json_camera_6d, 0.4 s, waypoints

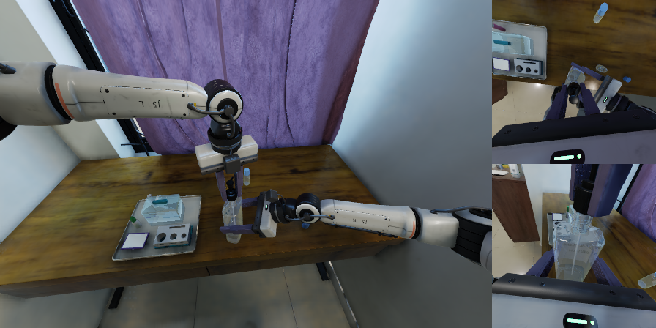R -58 178 549, -85 25 47, 21 -66 72, 78. L -42 83 460, 0 74 67, 93 -24 27, 31. Base. Head -6 42. Camera 607, 0 -74 -67
{"right": {"position": [-0.058, 0.178, 0.549], "rotation": [-0.489, -0.713, -0.503, 0.212, -0.656, 0.725], "gripper": 0.078}, "left": {"position": [-0.042, 0.083, 0.460], "rotation": [-0.365, -0.625, 0.691, 0.931, -0.245, 0.270], "gripper": 0.031}, "base": [0.000, 0.000, 0.000], "head": [-0.105, 0.732]}

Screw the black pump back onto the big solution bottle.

{"right": {"position": [-0.058, 0.178, 0.549], "rotation": [-0.488, -0.712, -0.504, 0.212, -0.657, 0.723], "gripper": 0.073}, "left": {"position": [-0.041, 0.087, 0.460], "rotation": [-0.364, -0.625, 0.690, 0.931, -0.242, 0.272], "gripper": 0.000}, "base": [0.000, 0.000, 0.000], "head": [-0.106, 0.732]}
